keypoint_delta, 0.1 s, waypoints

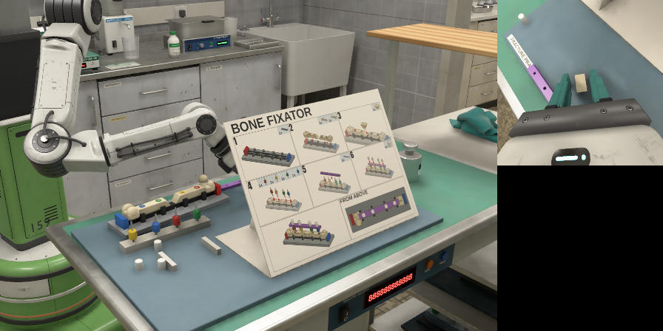R 34 559 1269, 69 72 6, 9 -1 -100, 36. Base. Camera 599, 0 38 93, 100 0 0

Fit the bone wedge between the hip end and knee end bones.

R500509501500499499500499499 B500500500
